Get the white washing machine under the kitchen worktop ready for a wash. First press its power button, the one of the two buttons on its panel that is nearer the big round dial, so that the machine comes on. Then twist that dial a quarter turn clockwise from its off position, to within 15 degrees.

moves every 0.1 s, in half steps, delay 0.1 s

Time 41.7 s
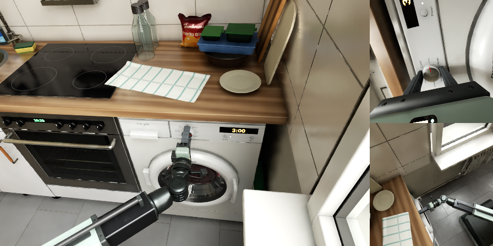C542 R489680434513500599500600500051e460680353

hold
R498496500500500500525
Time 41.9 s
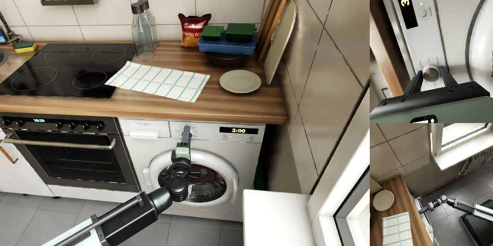C542 R489680434513500599500600500051e460680353

hold
hold
hold
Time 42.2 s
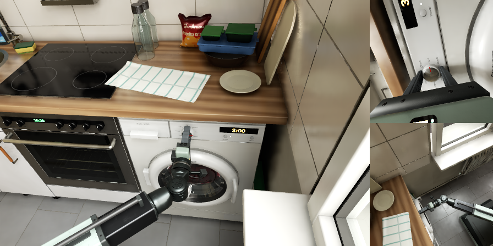C542 R489680434513499599500600501059e460680353

hold
hold
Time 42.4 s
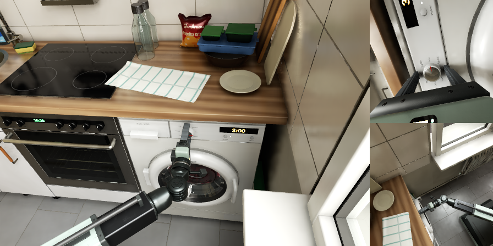C542 R489680434513499599500600501076e460680354

R499500486
R496500464
R492500440
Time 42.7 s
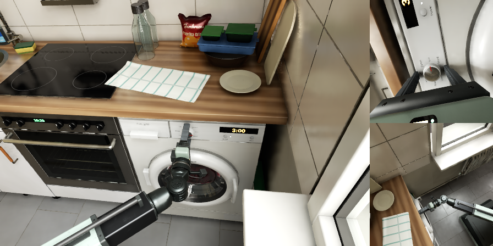C542 R489680432513499599500600501076e459680350

R489500420
R487500413
